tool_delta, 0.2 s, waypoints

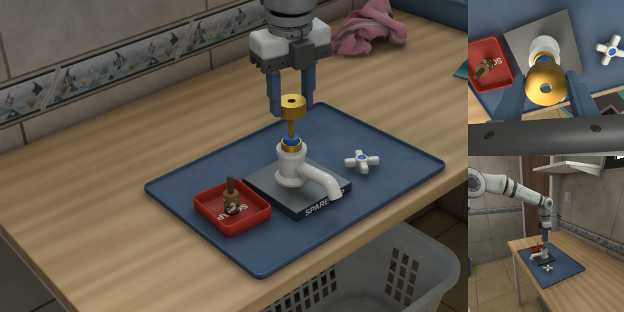R 56 541 977, 0 100 1, 91 0 41, 43. Camera 698, -3 54 84, 100 6 0

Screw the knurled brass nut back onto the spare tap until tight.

R498497502500499500490
